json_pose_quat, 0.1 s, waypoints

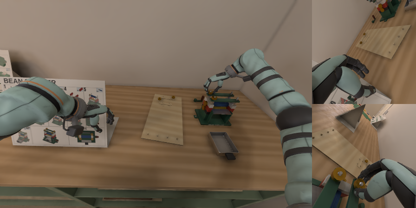R 577 -447 175, 0 0 -100, 54 84 0, 17, tips 12 22 104, 20 52 105, 6 52 105. L 460 84 162, 0 0 -100, -76 65 0, 30, tips 12 -18 105, 20 -61 105, 5 -61 105. Base. Camera 176 -24 475, 75 -22 -63, -24 -97 4
{"right": {"position": [0.577, -0.447, 0.175], "rotation": [0.000, -0.284, -0.959, 0.000], "gripper": 0.017, "thumb": [0.012, 0.022, 0.104], "index": [0.020, 0.052, 0.105], "middle": [0.006, 0.052, 0.105]}, "left": {"position": [0.460, 0.084, 0.162], "rotation": [0.000, 0.421, -0.907, 0.000], "gripper": 0.030, "thumb": [0.012, -0.018, 0.105], "index": [0.020, -0.061, 0.105], "middle": [0.005, -0.061, 0.105]}, "base": [0.000, 0.000, 0.000]}

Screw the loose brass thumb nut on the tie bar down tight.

{"right": {"position": [0.576, -0.446, 0.176], "rotation": [0.000, -0.366, -0.931, 0.000], "gripper": 0.003, "thumb": [0.015, 0.046, 0.096], "index": [0.018, 0.040, 0.101], "middle": [0.005, 0.041, 0.099]}, "left": {"position": [0.459, 0.084, 0.162], "rotation": [0.003, 0.425, -0.905, 0.000], "thumb": [0.012, -0.019, 0.105], "index": [0.020, -0.060, 0.106], "middle": [0.005, -0.060, 0.105]}}
